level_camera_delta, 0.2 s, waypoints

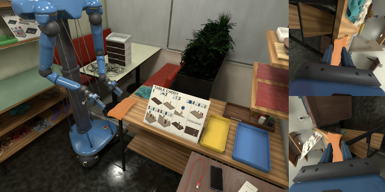R -320 877 1110, 76 50 -42, -44 87 24, 30. L -202 877 1324, 76 50 -42, 44 -87 -23, 30. Base. Camera 915, 1 56 83, 100 -2 0

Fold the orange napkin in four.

R501498498502500501500 L499499499500500500500 B500500500
